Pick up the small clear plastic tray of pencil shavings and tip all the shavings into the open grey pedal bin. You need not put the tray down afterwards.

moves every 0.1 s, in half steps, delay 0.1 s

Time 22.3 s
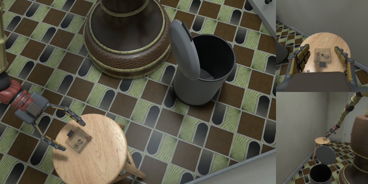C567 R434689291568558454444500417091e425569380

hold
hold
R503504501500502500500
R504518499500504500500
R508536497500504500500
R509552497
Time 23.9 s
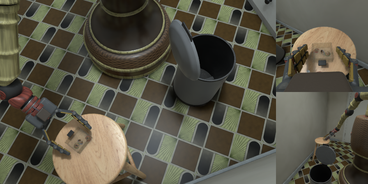C567 R436701290567557452442500419095e427582381

hold
hold
hold
R503496501500500500497
hold
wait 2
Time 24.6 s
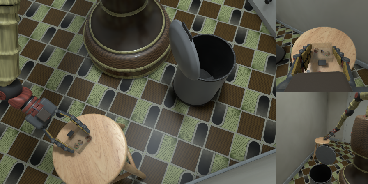C567 R436701289567557452442500419070e427583381

hold
R501488502
R501478502
R500458500
R501442502
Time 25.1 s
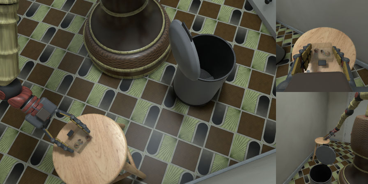C567 R436700290567557452442500419070e427581381

R501440502
R501454502
R503474503
hold
hold
